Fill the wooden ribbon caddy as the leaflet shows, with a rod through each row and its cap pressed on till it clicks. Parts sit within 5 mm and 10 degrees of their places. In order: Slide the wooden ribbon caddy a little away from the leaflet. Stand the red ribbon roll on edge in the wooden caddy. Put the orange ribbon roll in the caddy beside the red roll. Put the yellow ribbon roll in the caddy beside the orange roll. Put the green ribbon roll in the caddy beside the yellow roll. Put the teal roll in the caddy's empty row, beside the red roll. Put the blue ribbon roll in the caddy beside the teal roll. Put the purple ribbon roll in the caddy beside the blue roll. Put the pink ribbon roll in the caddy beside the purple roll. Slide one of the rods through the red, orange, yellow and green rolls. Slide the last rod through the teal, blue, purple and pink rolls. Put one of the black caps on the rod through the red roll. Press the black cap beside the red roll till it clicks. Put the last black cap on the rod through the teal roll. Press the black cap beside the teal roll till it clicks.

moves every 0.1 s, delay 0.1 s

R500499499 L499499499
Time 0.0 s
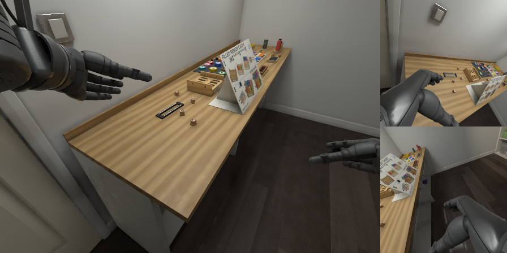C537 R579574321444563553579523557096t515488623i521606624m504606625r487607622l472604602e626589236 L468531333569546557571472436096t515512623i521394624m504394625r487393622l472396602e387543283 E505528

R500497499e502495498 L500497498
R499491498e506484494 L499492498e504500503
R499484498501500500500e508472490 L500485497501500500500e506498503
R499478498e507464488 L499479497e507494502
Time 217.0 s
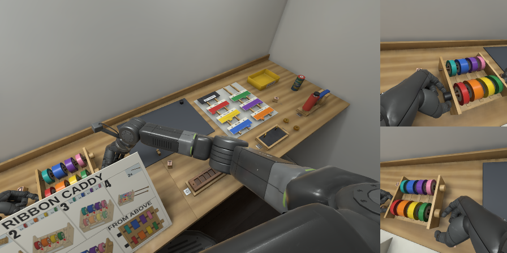C550 R420647320462561431451550572022t515521625i515572626m506544574r490540566l479539559e527602312 L371650292564574521556474421009t515471625i515436626m507457574r490460566l479461560e367562201 E480550

Lt500498499i501505499
Lt501492498i502509497m500500498r500500498l500500498
Lt501486496i502513495m500500497r500500497l500500497
Lt502484495i502513495m500500497r500500497l501500497
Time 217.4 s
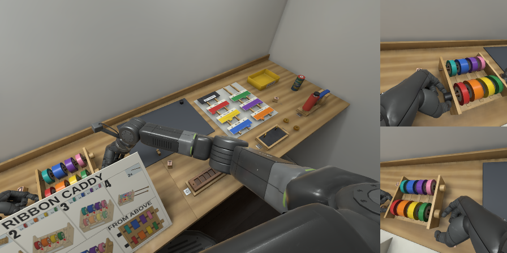C550 R420647320462561431451550572022t515521625i515572626m506544574r490540566l479539559e527602312 L371650292564574521556474421008t515471625i516439626m507457572r490460564l479461558e367562201 E480550

L499499498t502483495i502514495m500500497r500500497l501499497
L497499497m500500497r500500497
Lt501485496i502515495m500500497r500500497l500500498
Lm500500497r500500497l500500498
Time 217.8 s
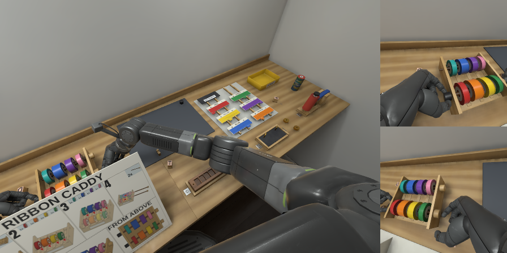C550 R420647320461561431451550572022t515521625i515572626m506544574r490540566l479539559e527602311 L370650292564574521556474421007t516470624i516439625m507457568r490460560l479461555e367562201 E480550

hold
Lm500500497r500499497l500499498
hold
R504492502500500501500 Lt500492498i501507498m500500499r500500499
R510480506500499501500 Lt500500499i500501500m500500502r500501501l500501501
R522467512500496505500 L500498499t500501500i500499500m500500502
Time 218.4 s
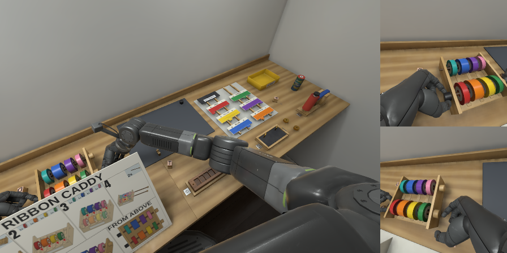C550 R421646320461561431451550572022t515521625i515572626m506544574r490540566l479539559e529602312 L370650292564574521556474421008t516470625i516438626m507456565r490460558l479460552e367562201 E480550

R536457516499492512500 Lt500501500i500499500r500500501
R550457520500490516500 Lt500501500i500498499
R560460524502490516500e559499509 L501498499t500502500i500497500
R566466526505492514500e562497505 L499491497t500507500i500492500m500500502r500500502l501500502
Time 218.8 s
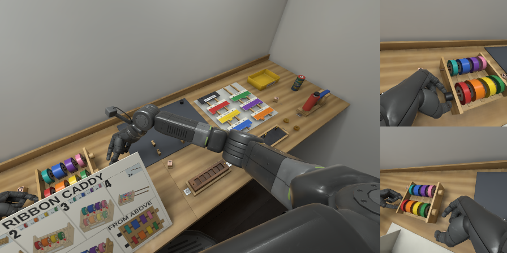C550 R434631327460556428438542567022t515521625i515572626m506544574r490540566l479539559e546602317 L370650291564574521556474421011t516473624i516436625m507456567r491460559l478461553e367562201 E480550

R568470526508495513500e563496501 L494479494t500505500m500499503r500500504l500500503
R568472524510497512500 L491463502500503502500m499499504r500501503l500500503
R569473524512498512500 L490451519498508505500i499499500m499500505r500500502l500500504
R570474523513499511500 L496445538497512509500r500500502l501501502
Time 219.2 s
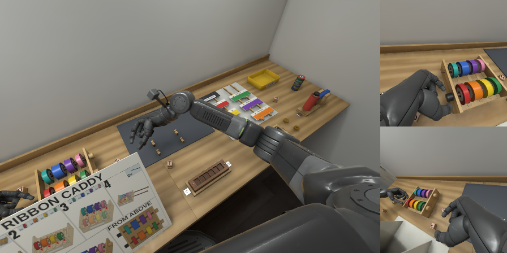C550 R459620337455557431429523566022t515521625i515572626m506544574r490540566l479539559e569600316 L367642291563575520555475420020t515478624i516429626m506456571r491461562l478461556e367558198 E480550

R572476523515500511500 L505446551498514513500m500500502l500500502
R572475521517502510500 L517447554500514515500m500500501r500500502
R572475518519504509500 L527447552502513517500l500500501
R572474513521505508500 L533446547504511519500r499500502e498494532
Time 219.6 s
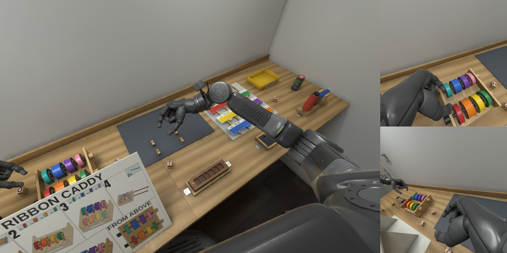C550 R485611345446563445428499570022t515521625i515572626m506544574r490540566l479539559e592596307 L369622309553585508544481412020t515478624i515428626m506456574r491460564l478461559e365558209 E480550

R573474508523507507500 L536447544505509520500r499499501e499492534
R569475505523507505500 L531452539505507518500e500492533
R561478501521507503500 L522465530504504514500e501495529
R553480499519507502500e544461462 L513475522503502511500e502495521
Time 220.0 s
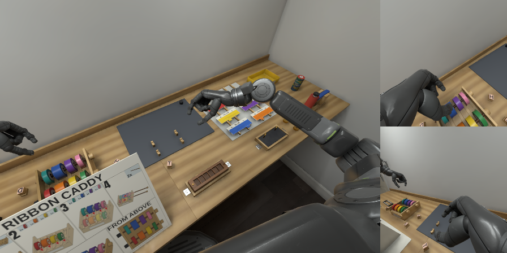C550 R510603350436571470436473572022t515521625i515572626m506544574r490540566l479539559e613586292 L380605325532594508536495407020t515478624i515428626m506457574r490460566l479461559e364556221 E480550

R545482497517507500500e536462464 L507485513502501507500
R539484496515506499500e525477465 L503492506
R537484495515505498500e515500461
R542482494516506496500e505523455
